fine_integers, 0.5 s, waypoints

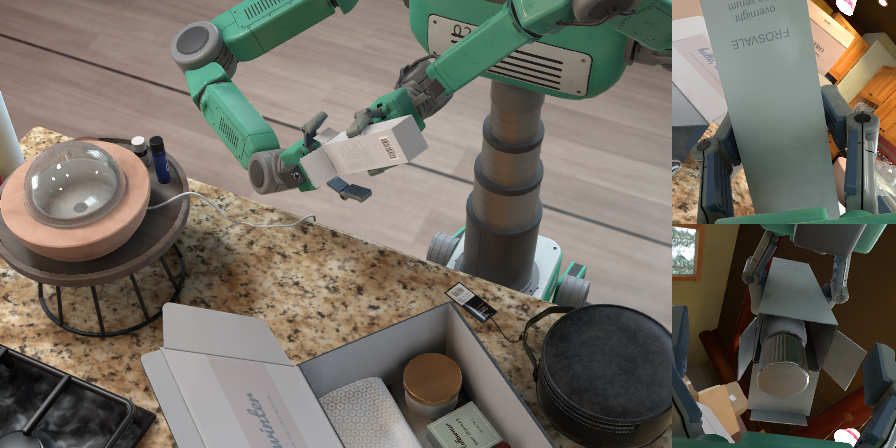R 521 -118 277, 23 72 65, -20 -62 76, 116. L 545 -70 332, 97 -1 24, -20 -61 77, 52. Camera 1538 407 1386, -59 -32 -74, -44 90 -3
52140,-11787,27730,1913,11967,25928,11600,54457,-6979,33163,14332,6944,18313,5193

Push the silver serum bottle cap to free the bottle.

52140,-11791,27767,1804,11380,26142,7600,55226,-4137,36318,14424,6656,18557,4999
